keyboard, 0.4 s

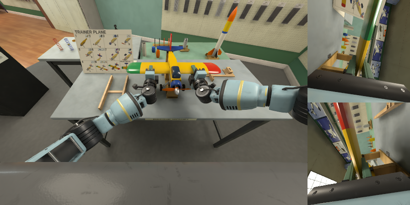R 236 375 539, -6 0 100, -1 100 0, 17. L -17 375 537, 2 -1 100, 0 -100 -1, 17. Base. Head 0 53. Camera 523, 0 80 60, 100 0 0

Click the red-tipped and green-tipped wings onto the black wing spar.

R> d7 w1 e1 x16 L> a8 f1 w2 q1 x17
